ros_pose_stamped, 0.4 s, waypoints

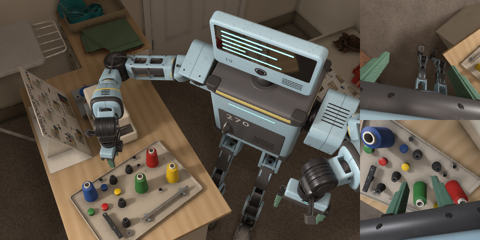R 413 -420 184, 0 0 -100, -92 -39 0, 43. L 388 254 406, 1 -1 -100, 7 -100 1, 110. Base. Camera 961 176 1430, -54 -30 -79, -50 87 1
right_pose: {position: {x: 0.4133, y: -0.4204, z: 0.1838}, orientation: {x: -0.833, y: 0.553, z: 0.001, w: 0.003}}
right_gripper: {position: 0.0430}
left_pose: {position: {x: 0.3883, y: 0.2542, z: 0.4064}, orientation: {x: 0.999, y: 0.034, z: 0.003, w: 0.005}}
left_gripper: {position: 0.1100}
base: {forward: 0.0000, left: 0.0000, turn_left: 0.000}

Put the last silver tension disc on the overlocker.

right_pose: {position: {x: 0.5048, y: -0.3296, z: 0.1236}, orientation: {x: -0.792, y: 0.611, z: -0.003, w: 0.004}}
left_pose: {position: {x: 0.3882, y: 0.2544, z: 0.4063}, orientation: {x: 0.999, y: 0.034, z: 0.003, w: 0.006}}
